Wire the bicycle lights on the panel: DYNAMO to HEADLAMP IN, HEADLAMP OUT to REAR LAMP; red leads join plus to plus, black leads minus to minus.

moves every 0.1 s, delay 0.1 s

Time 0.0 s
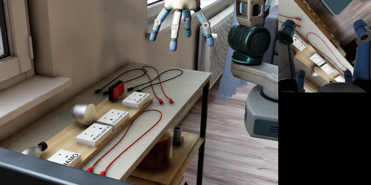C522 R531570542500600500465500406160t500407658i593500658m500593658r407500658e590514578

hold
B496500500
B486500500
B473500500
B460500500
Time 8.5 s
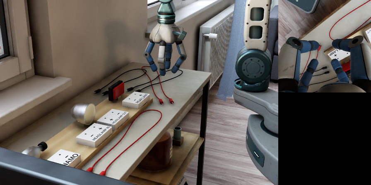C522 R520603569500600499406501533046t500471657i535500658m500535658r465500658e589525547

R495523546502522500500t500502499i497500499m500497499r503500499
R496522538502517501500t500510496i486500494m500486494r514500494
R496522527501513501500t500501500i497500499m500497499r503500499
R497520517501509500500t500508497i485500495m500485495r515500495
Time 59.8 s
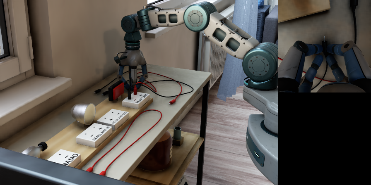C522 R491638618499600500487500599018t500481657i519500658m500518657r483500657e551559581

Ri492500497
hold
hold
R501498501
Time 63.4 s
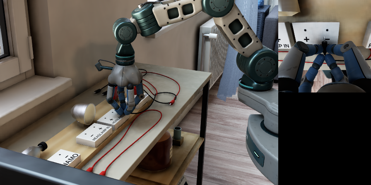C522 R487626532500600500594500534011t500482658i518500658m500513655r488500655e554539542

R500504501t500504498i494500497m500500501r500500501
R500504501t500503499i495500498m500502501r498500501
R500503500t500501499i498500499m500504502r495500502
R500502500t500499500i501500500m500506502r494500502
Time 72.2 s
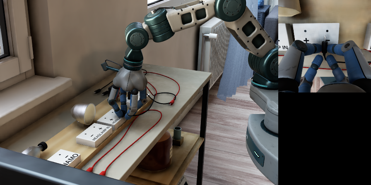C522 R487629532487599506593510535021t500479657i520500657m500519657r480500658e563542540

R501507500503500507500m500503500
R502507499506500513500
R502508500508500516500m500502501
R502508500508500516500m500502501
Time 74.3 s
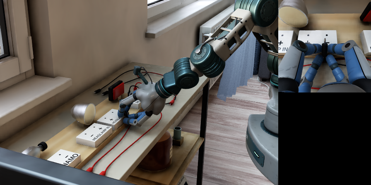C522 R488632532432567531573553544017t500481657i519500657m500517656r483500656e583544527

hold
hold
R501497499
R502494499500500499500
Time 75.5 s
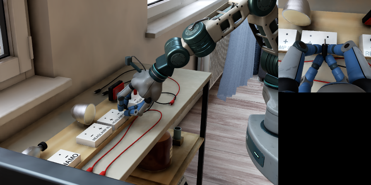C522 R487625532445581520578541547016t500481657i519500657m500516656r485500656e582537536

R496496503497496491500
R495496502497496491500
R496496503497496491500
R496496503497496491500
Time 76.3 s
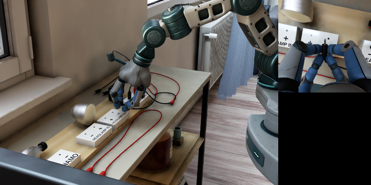C522 R484622534467594508581524554016t500481657i519500657m500516656r485500656e572538541

R496498503498496490500
R496498502498496490500
R496497502498496491500
R496497502498497491500
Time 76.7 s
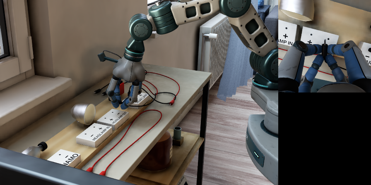C522 R483622535480598504580514558015t500481657i519500657m500516656r485500656e564541543

R496498501499497491500
R497499501499496491500
R497498501499496491500
R498498501499496491500
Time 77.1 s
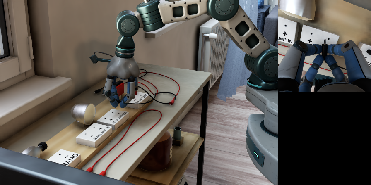C522 R482621535493600501578505562015t500481657i519500657m500516656r485500656e556543544

R498499500499497494500
hold
hold
hold
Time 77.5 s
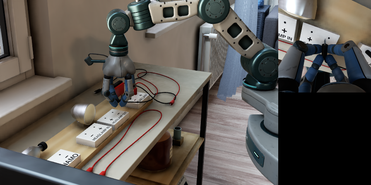C522 R481620536500600500576500565015t500481657i519500657m500516656r485500656e552545544

R500496500
R501493500500499500500
R505494502500493500500
R510498504500486500500
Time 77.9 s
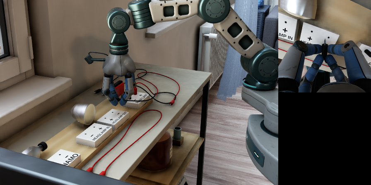C522 R482618536500600500575500566015t500481657i519500657m500516656r485500656e553544544

R512500506500483500500
R512500507500482500500t500503499i495500498m500498499r502500499
R512500506500482500500t500504499i494500498m500497499r503500499e511498504
R513500506500482500500e512498504
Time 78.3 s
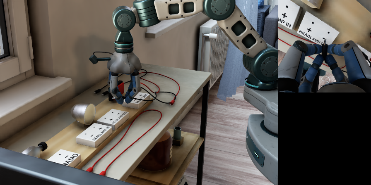C522 R487618538499600500556500583015t500481657i518500657m500515655r485500656e559542546

R513500506500482499500e513498504
R513500506500482499500t500504498i494500497m500497499
R513500506500482500500r503500498
R512499506500482500500
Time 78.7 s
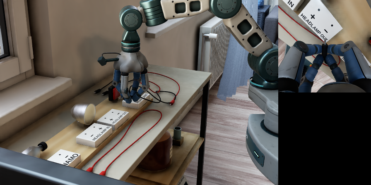C522 R492618540500600500532500595013t500482657i518500657m500514655r486500656e564540547

R512500506500482500500
R512500506500482500500r502500499
R513500506500482499500
R513500506500482499500
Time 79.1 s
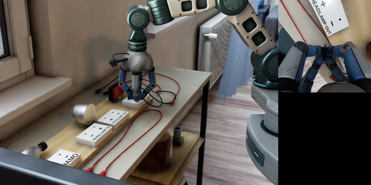C522 R497618543500600500505500600009t500485655i514500655m500513655r487500655e569538548

R512500506500482500500
R512499506500482500500
R513499506500482500500
R512502505500483500500
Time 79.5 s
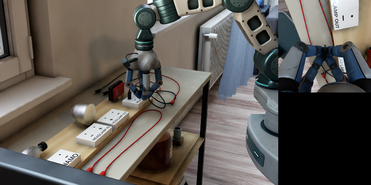C522 R502618545500600500482500598009t500485655i513500655m500513655r487500655e572537549

R506514502500490500500
R501520498
R499513498
R500503499500500500500
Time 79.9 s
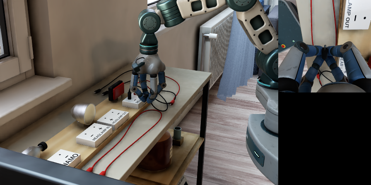C522 R505624546500600500466500594009t500485655i513500655m500513655r487500655e574537549

hold
R500500500
hold
hold
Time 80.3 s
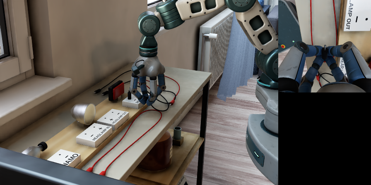C522 R505624546500600500466500594009t500485655i513500655m500513655r487500655e574537549

hold
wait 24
R498509497
R497519493500499500500
R497524491
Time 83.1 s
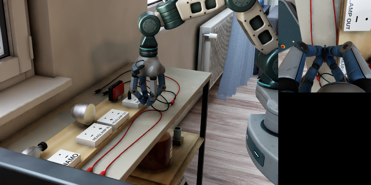C522 R505626545500600500466500594009t500485655i513500655m500513655r487500655e572538549

R497523492
R498519495
R498515497
R499511498
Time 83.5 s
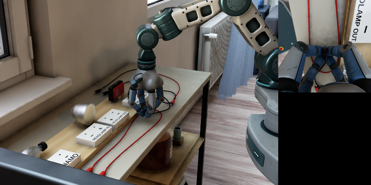C522 R503635542500600500466500594009t500485655i513500655m500513655r487500655e568540548

R500508499
hold
R500501501
hold
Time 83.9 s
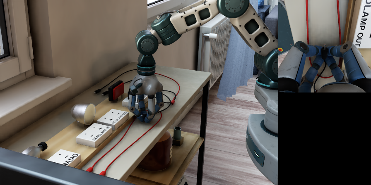C522 R503638542500600500466500594009t500485655i513500655m500513655r487500655e568541547

hold
Ri499500500
Rt500497501i503500501m500503501r498500501
Rt500491502i510500502m500510502r491500502
Rt500488502i514500502m500514502r486500502
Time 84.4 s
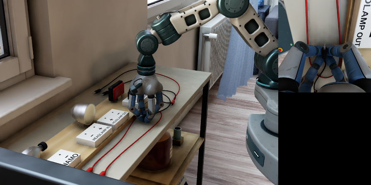C522 R503638542500600500466500594009t500485655i513500655m500513655r486500655e568541547

Rt500490501i512500502m500512502
Rr492500501
hold
hold
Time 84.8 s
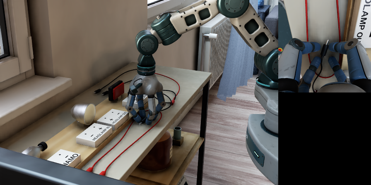C522 R503638542500600500466500594035t500473657i527500657m500527657r473500657e568541547

R500499500
R500490500
R500481500i499500500m500499500r501500500
R502474502t500503499i495500498m500494498r506500498
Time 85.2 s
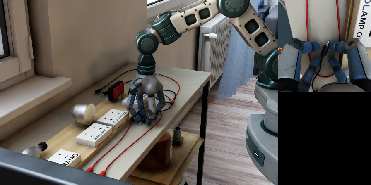C522 R503635542500600500466500594036t500472657i528500657m500527658r472500657e569540548

R502472505t500504500i497500500m500497500r504500500
R503475506t500502500i497500499m500496499r504500499
R502480506t500501501i499500501m500500501r500500501
R502488504t500502499i497500499m500496499r503500499
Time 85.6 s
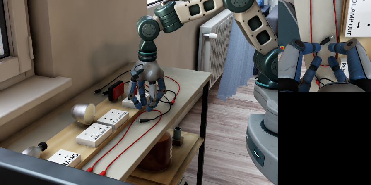C522 R504625544500600500466500594029t500475657i524500657m500523657r476500657e573536549

Rt500499500i501500500m500501500r499500500
Rt500500501i501500500m500501500r499500500
Rt500500501i501500501m500502501
R500501499500501500500r499500501
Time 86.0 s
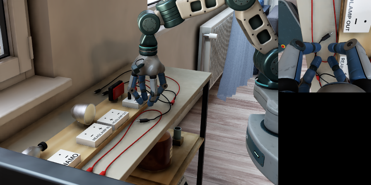C522 R505623545500600500466500594029t500475658i524500657m500524657r476500657e573536549

R500502498500507500500
R500504498500513500500
R500505498500516500500e501504499
R501505498500517500500
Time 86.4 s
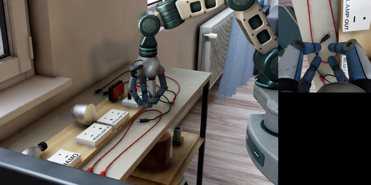C522 R505624544500600500481500598029t500476658i524500657m500524658r475500658e573537549

R501504498500517500500
R501504498500517500500
R501505497500517500500
R501505497500517500500
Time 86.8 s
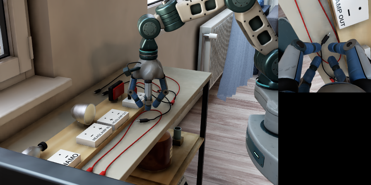C522 R505626543500600500506500600029t500476658i524500657m500524658r475500658e573537548

R500505498500517500500
R501505498500517500500
R501506498500516500500
R500507498500514500500
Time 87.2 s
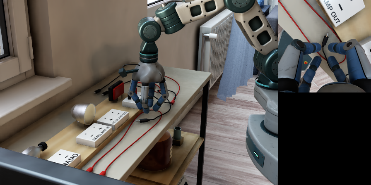C522 R505628542500600500531500595029t500476658i524500657m500524658r475500658e572537548

R500508498500513500500
R500508499500514500500
R500507499500514500500
R499508499500513500500e499506499
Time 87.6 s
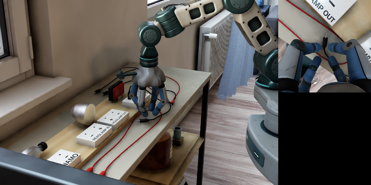C522 R505632542500600500549500587029t500476658i524500657m500524658r475500658e571538547

R499511499500508500500
R500514499
R500513500
R500509500
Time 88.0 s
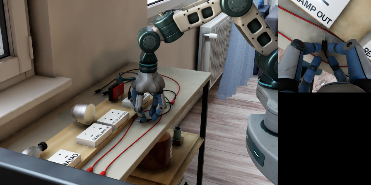C522 R505637541500600500556500583029t500476658i524500657m500524658r475500658e570541547

R502505501
R504503501
R504503501
R502505500
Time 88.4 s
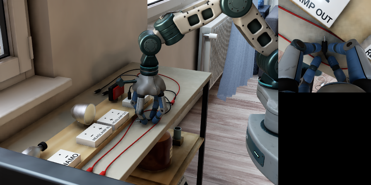C522 R506638542500600500556500583029t500476658i524500657m500524658r476500658e570541547

R501506500t500499500
Rt500505500i495500500m500495500r505500500
hold
Ri495500500
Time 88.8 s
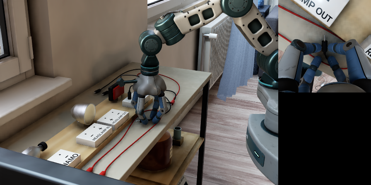C522 R506638541500600500555500583023t500479658i521500657m500521657r478500658e570541547

Rt500505500i495500500m500495500r505500500
Rt500503499i497500499m500497499r503500499
Rt500506498i492500497m500493497r507500497
Rm500493497r507500497
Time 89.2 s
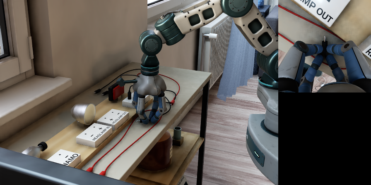C522 R506638541499600500555501583017t500482657i519500657m500517657r483500657e570541547

Ri492500497
Rt500505498
hold
hold
R502499501
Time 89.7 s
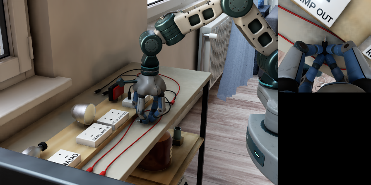C522 R506638541499600500555501583012t500482657i518500657m500513655r488500655e570541547

R502492501
R500484500
R498478498500498500500
R494479490500488500500
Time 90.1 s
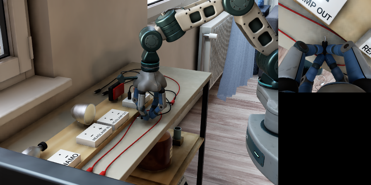C522 R506633541500600500555500584012t500482657i518500657m500513655r488500655e572539547

R488483479500477500500
R484489468500473500500
R482492460500475500500
R481496453500480500500
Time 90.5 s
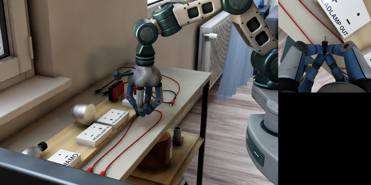C522 R500627529500600500523500597012t500482657i518500657m500513655r488500655e567538543

R479498448500486500500e476512477
R476499448500497500500
R474498452500509500500
R475498463500520500500
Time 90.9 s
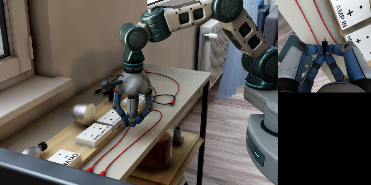C522 R490626508500600500517500599012t500482657i518500657m500513655r488500655e555543533

R479498476500525500500
R487498490500521501500
R494499500500516501500
R499499511500520501500
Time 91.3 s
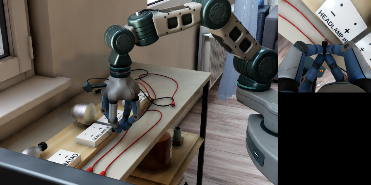C522 R484625502500600500546499589012t500482657i518500657m500513655r488500655e549546529

R501499520499528500500
R503499530499532500500
R505499537500532500500e512498519
R505500538500527500500
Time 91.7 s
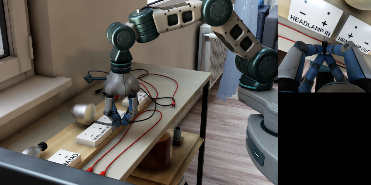C522 R485625513500600500579500561012t500482657i518500657m500513655r488500655e552544535

R504501537500522500500
R502502532500516500500
R502502527501512500500
R501503521501508500500
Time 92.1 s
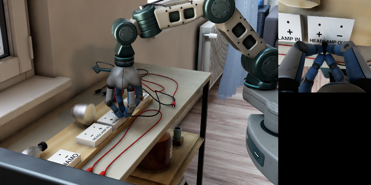C522 R486626527500600500592500539012t500482657i518500657m500513655r488500655e555544541

R500503517500505500500
R500502511
hold
hold
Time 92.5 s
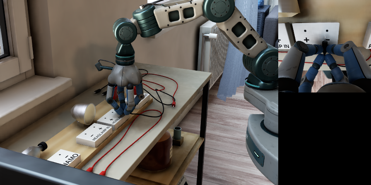C522 R486627532500600500594500534012t500482657i518500657m500513655r488500655e556544543

hold
hold
hold
hold
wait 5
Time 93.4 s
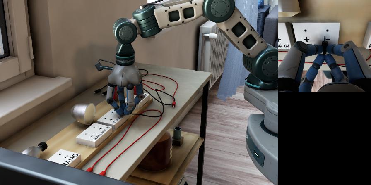C522 R486627532500600500594500535012t500482657i518500657m500513655r488500655e556544543

hold
hold
hold
hold
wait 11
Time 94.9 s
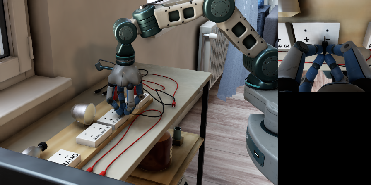C522 R486627532500600500594500535012t500482657i518500657m500513655r488500655e556544543

hold
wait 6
R500501500i494500497m500499499r499500500
R501503499t500504499m500501500
R501504499t500503499i496500498r497500501
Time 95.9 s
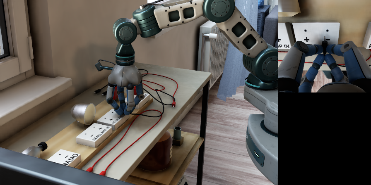C522 R486627532500600500594500535012t500482657i518500657m500513655r488500655e556544543

R500503500t500500499i499500500m500504502r495500502
R500502501t500499500i501500500m500506502r494500502
R500502500t500499500r495500502
R500503500
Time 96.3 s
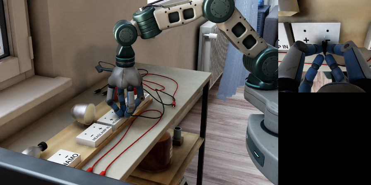C522 R487628532500600500594500535017t500481658i520500658m500517657r483500656e555544543

R500505500501500501500
R501506499503500507500
R503506499506500513500
R503507499508500516500
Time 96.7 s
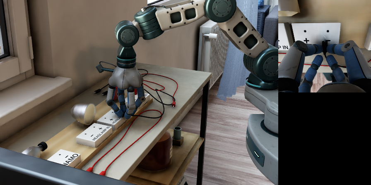C522 R487629532492600503594506535019t500481657i519500657m500519657r481500657e561542541

R502507499508500516500e528494491
R502507500508500517500t500499501e525498490
R502507500508500517500t500498501m500500501
R502507500508500517500
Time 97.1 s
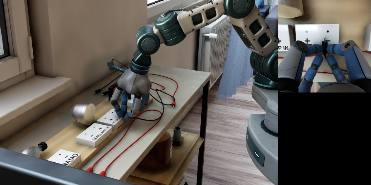C522 R487629531468594514590525536019t500481657i520500657m500519657r481500657e572539537

R502507500508500516500i499500501
R501507500509500516500
R501507500509500517500
R501507500508500517500e510509484
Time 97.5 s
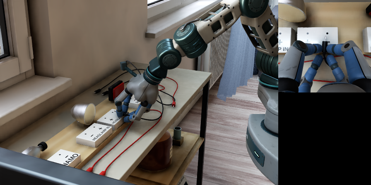C522 R487631531446580525581542540021t500479658i519500658m500519658r481500657e578539532

R500506501507500515500t500501500e511518482
R500505500504500510500e509515487
R500503500m500501499
Rt500502499i499500499
